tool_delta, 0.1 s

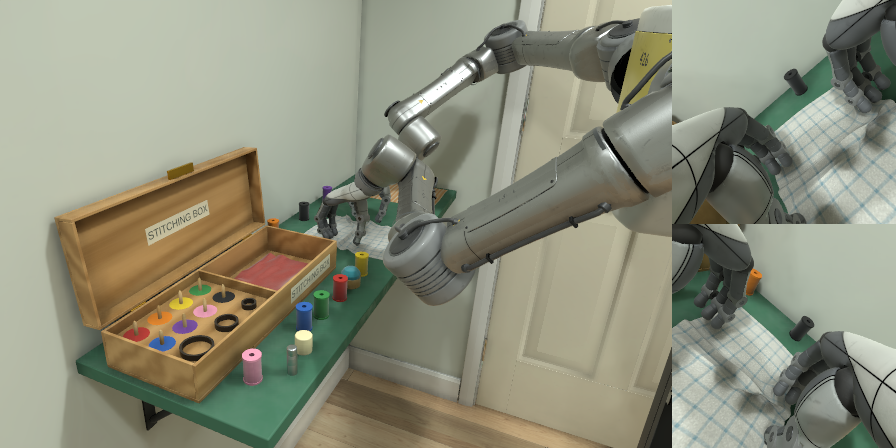R 95 468 1160, -1 100 -1, -96 -1 29, 32, tips 15 27 134, 25 75 135, 6 75 136, -11 76 131. L 31 467 1038, 0 100 1, 84 1 -54, 50, tips 13 -17 134, 25 -83 135, 7 -83 135, -11 -83 131. Base. Camera 498, 1 39 92, 100 -3 0

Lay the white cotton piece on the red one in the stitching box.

R500498505499500501502t499499500i500501500m500501500r500501500 L501499504500500500495t500496500i500502500m500501500r500501500 B500500500
